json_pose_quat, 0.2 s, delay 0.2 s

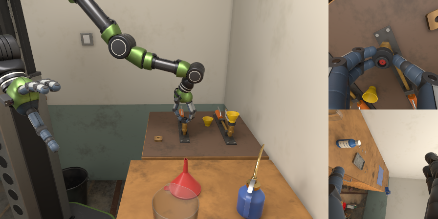R 486 -343 382, 93 -27 -24, 23 -7 97, 126, tips 0 -75 146, 12 74 147, -12 74 147. L 575 321 115, 10 -2 -99, -98 17 -10, 25, tips 0 22 145, 12 -19 146, -12 -20 146. Base. Camera 876 -668 582, -35 86 -38, 93 38 -1
{"right": {"position": [0.486, -0.343, 0.382], "rotation": [0.492, 0.629, 0.474, 0.371], "gripper": 0.126, "thumb": [0.000, -0.075, 0.146], "index": [0.012, 0.074, 0.147], "middle": [-0.012, 0.074, 0.147]}, "left": {"position": [0.575, 0.321, 0.115], "rotation": [0.030, -0.643, 0.764, -0.041], "gripper": 0.025, "thumb": [0.000, 0.022, 0.145], "index": [0.012, -0.019, 0.146], "middle": [-0.012, -0.020, 0.146]}, "base": [0.000, 0.000, 0.000]}

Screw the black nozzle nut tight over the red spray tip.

{"right": {"rotation": [0.491, 0.630, 0.473, 0.373]}, "left": {"position": [0.575, 0.323, 0.114], "rotation": [0.008, -0.181, 0.983, -0.044], "gripper": 0.010, "thumb": [0.000, 0.010, 0.141], "index": [0.012, -0.010, 0.144], "middle": [-0.012, -0.010, 0.143]}}
